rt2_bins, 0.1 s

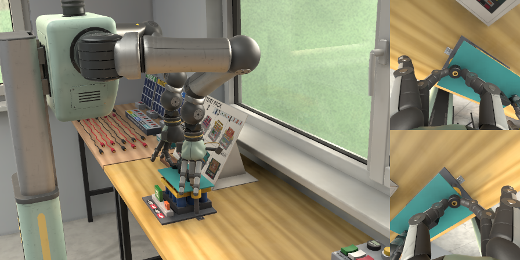R 373 -62 121, 0 0 -100, -59 -80 1, 20, tips 0 -21 144, 23 91 139, 0 17 146, -23 91 139. L 374 132 120, 0 0 -100, 44 -90 0, 20, tips 0 20 145, 23 -89 140, 0 -17 146, -23 -91 139. Base. Camera -179 -1441 754, 36 89 -29, 92 -39 -4

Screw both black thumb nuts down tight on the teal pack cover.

0 128 128 128 128 128 85 245 128 128 128 128 126 129 128 128 128 128 127 128 128 128 129 128 128 85 245 128 128 128 128 128 128 128 128 128 128 129 129 128 128 128
